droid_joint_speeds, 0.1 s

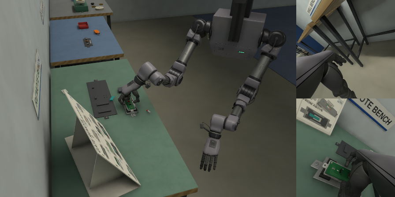R joints 36 12 85 -19 -96 46, 601 -442 818, 3 0 -100, 54 -84 2, 26, tips 15 18 108, 23 74 110, 5 44 72, -11 40 63, -27 38 57. L joints 27 -14 65 163 55 -172, 623 26 596, 0 0 -100, -100 -1 0, 96, tips 15 12 123, 26 -105 124, 5 -106 125, -16 -106 122, -40 -102 103. Torso joints 277. Base. Camera 1644 136 1673, -75 -33 -57, -41 91 0

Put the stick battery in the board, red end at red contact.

[0.01, 0.00, 0.00, 0.00, -0.01, -0.01, 0.73, 0.000, 0.000, 0.000, 0.000, 0.000, 0.000, 0.000, 0.000, 0.000, 0.000, 0.000, 0.000, 0.000, 0.000, 0.000, 0.00, 0.00, 0.00, 0.00, 0.00, 0.00, 0.00, 0.000, 0.000, 0.000, 0.000, 0.000, 0.000, 0.000, 0.000, 0.000, 0.000, 0.000, 0.000, 0.000, 0.000, 0.000, 0.000, 0.000, 0.000, 0.00]
